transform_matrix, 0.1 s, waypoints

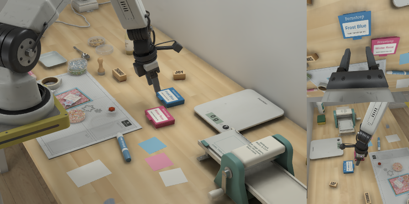R 553 233 71, 21 -2 -98, -9 -100 0, 38. Camera -78 -947 830, 40 75 -52, 87 -49 -3
matrix: 0.974 -0.090 0.209 0.553 -0.088 -0.996 -0.019 0.233 0.210 0.000 -0.978 0.071; gripper: 0.038

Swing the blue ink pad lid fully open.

matrix: 0.975 -0.089 0.202 0.559 -0.087 -0.996 -0.016 0.235 0.203 -0.002 -0.979 0.040
